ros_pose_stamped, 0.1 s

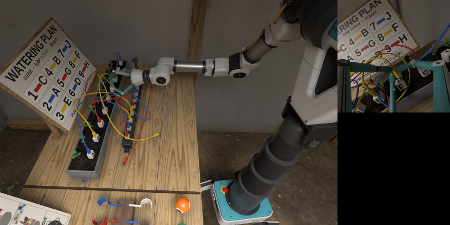R 697 -474 139, 96 -21 -19, -27 -42 -87, 7, tips 0 -9 165, 11 8 168, -7 1 165. Base. Camera 473 331 786, -8 -65 -76, -99 11 1
pose: {position: {x: 0.6966, y: -0.4741, z: 0.1390}, orientation: {x: -0.614, y: 0.467, z: -0.577, w: 0.267}}
gripper: {position: 0.0074}
thumb: {thumb_x: 0.0000, thumb_y: -0.0093, thumb_z: 0.1650}
index: {index_x: 0.0112, index_y: 0.0076, index_z: 0.1677}
middle: {middle_x: -0.0075, middle_y: 0.0009, middle_z: 0.1650}
base: {forward: 0.0000, left: 0.0000, turn_left: 0.000}

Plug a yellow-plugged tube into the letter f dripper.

pose: {position: {x: 0.6967, y: -0.4741, z: 0.1390}, orientation: {x: -0.614, y: 0.467, z: -0.578, w: 0.267}}
gripper: {position: 0.0000}
thumb: {thumb_x: 0.0000, thumb_y: -0.0040, thumb_z: 0.1623}
index: {index_x: 0.0009, index_y: 0.0003, index_z: 0.1615}
middle: {middle_x: 0.0000, middle_y: 0.0002, middle_z: 0.1621}
